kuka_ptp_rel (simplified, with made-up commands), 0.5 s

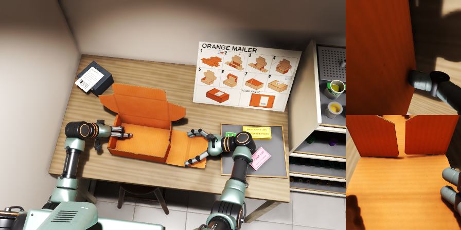R joints 23 19 55 79 -95 -12, 520 -204 71, 1 89 -45, 100 -2 -3, 110, tips 0 -76 146, 12 51 147, -12 51 147. L joints 10 -3 90 25 -74 -101, 565 113 52, 40 -46 -80, 25 89 -38, 34, tips 0 14 131, 12 -64 148, -12 -12 131. Torso joints 780. Base. Camera 41 -193 1398, 42 5 -91, 12 -99 0

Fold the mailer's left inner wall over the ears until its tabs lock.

R: PTP_REL {A1 -2.64, A2 -0.91, A3 19.48, A4 -16.45, A5 -5.34, A6 36.66}
R: GRIP(84.1)
R: SET_thumb({thumb_x 0.0, thumb_y 9.1, thumb_z 2.8})
R: SET_index({index_x 0.0, index_y -16.4, index_z -9.2})
R: SET_middle({middle_x 0.0, middle_y -15.2, middle_z -9.8})
L: PTP_REL {A1 -0.70, A2 0.30, A3 -3.95, A4 1.35, A5 5.06, A6 -2.63}
L: GRIP(7.3)
L: SET_thumb({thumb_x 0.0, thumb_y -9.3, thumb_z -5.6})
L: SET_index({index_x 0.0, index_y 18.8, index_z 2.8})
L: SET_middle({middle_x 0.0, middle_y 6.9, middle_z -4.9})
